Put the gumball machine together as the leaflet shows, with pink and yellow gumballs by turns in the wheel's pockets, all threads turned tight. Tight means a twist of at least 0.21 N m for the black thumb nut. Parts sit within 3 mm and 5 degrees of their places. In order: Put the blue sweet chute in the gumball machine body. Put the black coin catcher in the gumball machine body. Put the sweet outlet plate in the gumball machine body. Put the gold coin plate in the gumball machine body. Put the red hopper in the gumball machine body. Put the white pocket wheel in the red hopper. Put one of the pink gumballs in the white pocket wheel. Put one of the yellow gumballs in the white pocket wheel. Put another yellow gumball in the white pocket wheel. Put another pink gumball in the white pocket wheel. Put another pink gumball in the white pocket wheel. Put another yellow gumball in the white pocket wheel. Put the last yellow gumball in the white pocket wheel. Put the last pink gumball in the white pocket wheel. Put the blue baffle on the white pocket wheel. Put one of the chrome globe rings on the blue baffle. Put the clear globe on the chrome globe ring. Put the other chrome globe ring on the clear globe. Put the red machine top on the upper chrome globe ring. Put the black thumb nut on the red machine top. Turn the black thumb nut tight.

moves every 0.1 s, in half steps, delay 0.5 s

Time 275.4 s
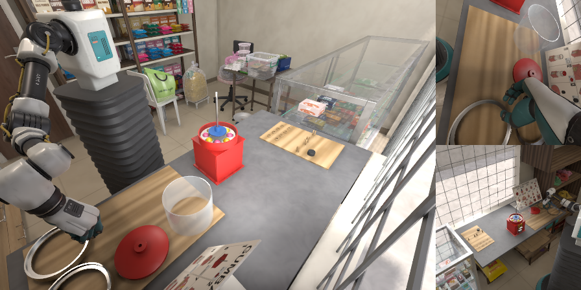C538 R403628318460591492589541518019t515529624i524564625m506564625r490540566l478539559e352580377

R500534502
R500524502
R500510502
hold
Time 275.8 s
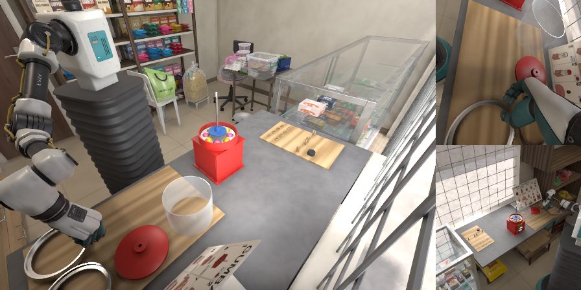C538 R403635318460591492589541518020t515529624i524564625m506564625r490540566l478539559e353581378

Ri500500501
Rt500504500i500497500m500496500
Ri500497500
Rt500504500i500496500m500496500
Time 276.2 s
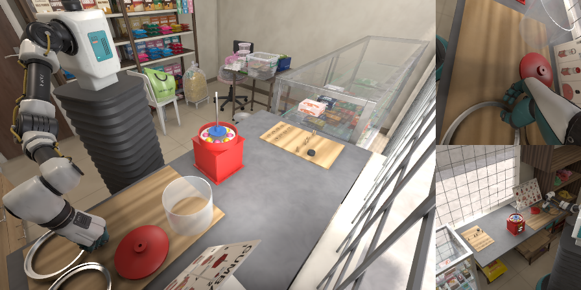C538 R403640318460591492589541518020t515529624i524564625m506564625r490540566l478539559e355583379

Rt500504500i500497500m500496500
Rt500504500i500496500m500496500
Rt500504500i500496500m500496500
Rt500504500i500496500m500496500
Rt500502500i500496500m500496500
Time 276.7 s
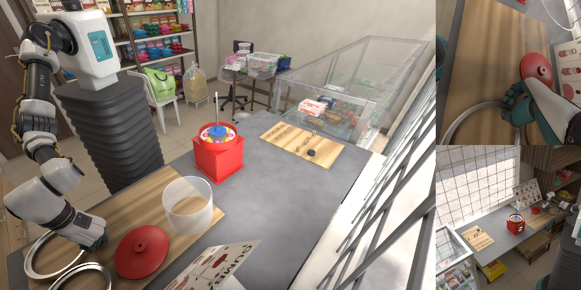C538 R403640318460591492589541518013t515533624i524561625m506560625r490540566l478539559e355583379

Rt500499500i500496500m500498500
Rt500503499i499499499m500499499
Rt501508497i499498498m500498498r500500498l501500499
Rt501508498i499498499r500500497l501500498
